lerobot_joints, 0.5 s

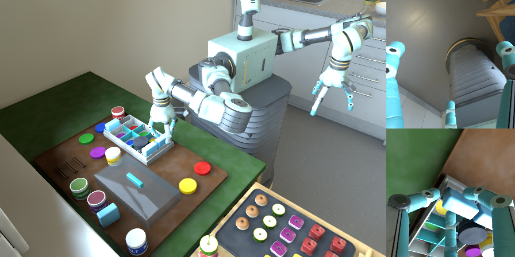R joints 96 27 70 138 32 123 51, 101 -504 839, 2 -2 -100, 18 -98 2, 42, tips 0 -27 146, 26 16 147, -25 14 146. L joints 115 11 -89 88 -106 119 -51, 452 -12 946, 0 0 -100, 0 -100 0, 142, tips 0 82 147, 71 -41 147, -71 -41 147. Torso joints 163. Base. Camera 814 -936 1547, -60 48 -63, 64 77 -2
{"right_j1.pos": 96.1, "right_j2.pos": 26.6, "right_j3.pos": 69.8, "right_j4.pos": 137.6, "right_j5.pos": 32.4, "right_j6.pos": 122.5, "right_j7.pos": 51.0, "right_grip.pos": 29, "right_thumb_x.pos": 0.0, "right_thumb_y.pos": -27.4, "right_thumb_z.pos": 146.3, "right_index_x.pos": 26.0, "right_index_y.pos": 15.9, "right_index_z.pos": 146.5, "right_middle_x.pos": -24.9, "right_middle_y.pos": 14.5, "right_middle_z.pos": 146.3, "left_j1.pos": 114.8, "left_j2.pos": 10.7, "left_j3.pos": -88.7, "left_j4.pos": 88.5, "left_j5.pos": -106.0, "left_j6.pos": 118.7, "left_j7.pos": -50.8, "left_grip.pos": 100, "left_thumb_x.pos": 0.0, "left_thumb_y.pos": 82.0, "left_thumb_z.pos": 146.6, "left_index_x.pos": 71.1, "left_index_y.pos": -41.0, "left_index_z.pos": 146.5, "left_middle_x.pos": -71.1, "left_middle_y.pos": -41.0, "left_middle_z.pos": 146.5, "t1.pos": 162.6, "forward.pos": 0.0, "left.pos": 0.0, "turn_left.pos": 0.0}

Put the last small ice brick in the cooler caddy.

{"right_j1.pos": 99.4, "right_j2.pos": 26.1, "right_j3.pos": 65.7, "right_j4.pos": 136.2, "right_j5.pos": 28.7, "right_j6.pos": 122.4, "right_j7.pos": 51.8, "right_grip.pos": 33, "right_thumb_x.pos": 0.0, "right_thumb_y.pos": -29.9, "right_thumb_z.pos": 146.2, "right_index_x.pos": 27.1, "right_index_y.pos": 15.3, "right_index_z.pos": 146.6, "right_middle_x.pos": -26.6, "right_middle_y.pos": 15.0, "right_middle_z.pos": 146.3, "left_j1.pos": 114.8, "left_j2.pos": 10.7, "left_j3.pos": -88.6, "left_j4.pos": 88.5, "left_j5.pos": -106.0, "left_j6.pos": 118.7, "left_j7.pos": -50.7, "left_grip.pos": 100, "left_thumb_x.pos": 0.0, "left_thumb_y.pos": 82.0, "left_thumb_z.pos": 146.6, "left_index_x.pos": 71.1, "left_index_y.pos": -41.0, "left_index_z.pos": 146.5, "left_middle_x.pos": -71.1, "left_middle_y.pos": -41.0, "left_middle_z.pos": 146.5, "t1.pos": 162.6, "forward.pos": 0.0, "left.pos": 0.0, "turn_left.pos": 0.0}
